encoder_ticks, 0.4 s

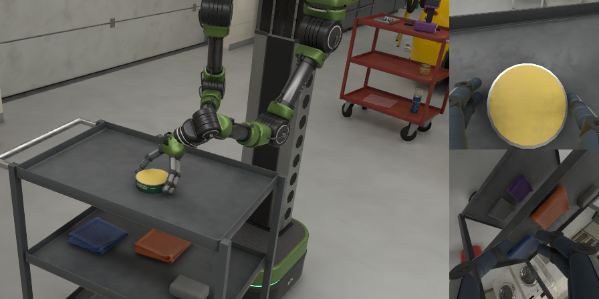R joints -29 -24 113 -30 -85 -15, 406 -138 641, 69 15 -71, 35 79 50, 36, tips 0 -27 146, 12 26 147, -12 26 147. L joints -9 28 86 42 -80 80, 736 39 856, 61 -12 -79, -18 -98 1, 122, tips 0 70 145, 12 -69 146, -12 -69 146. Torso joints 495. Camera 1776 926 1637, -76 -47 -44, -56 82 8
1723,1772,3337,1707,1086,1872,36,0,-27,146,12,26,147,-12,26,147,1944,2371,3027,2523,1136,2962,122,0,70,145,12,-69,146,-12,-69,146,495

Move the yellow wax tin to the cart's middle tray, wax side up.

1723,1771,3336,1707,1086,1872,36,0,-27,146,12,26,147,-12,26,147,1943,2371,3027,2523,1136,2962,98,0,62,145,12,-56,147,-12,-56,147,495
